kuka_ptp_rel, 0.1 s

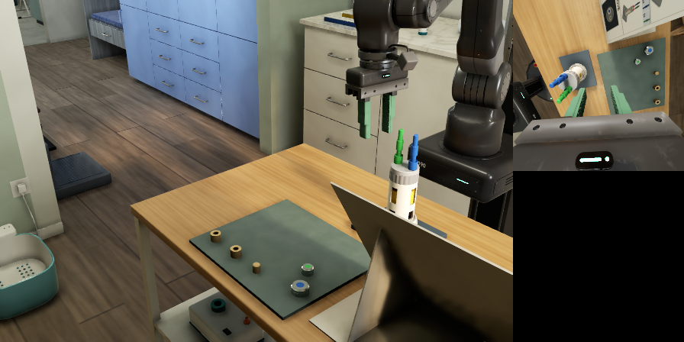R joints -17 31 71 4 76 -66, 576 104 273, 1 8 -100, 99 -14 0, 43. Torso joints 449. Base. Camera 1340 752 680, -53 -72 -45, -80 60 -3

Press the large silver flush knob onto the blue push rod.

PTP_REL {A1 0.80, A2 3.33, A3 -2.57, A4 1.23, A5 -1.09, A6 -1.25}
GRIP(54.0)
